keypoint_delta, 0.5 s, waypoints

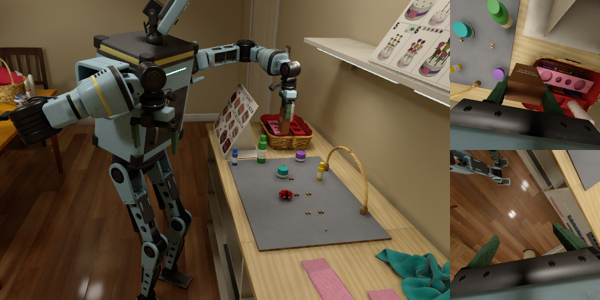R -191 436 895, 0 100 0, 96 0 -29, 110. L 303 541 1510, 0 100 0, -15 0 99, 60. Base. Camera 1576, 1 44 90, 100 -3 0

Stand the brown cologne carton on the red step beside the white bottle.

R500500500 L569505645504500498497501506 B500500500
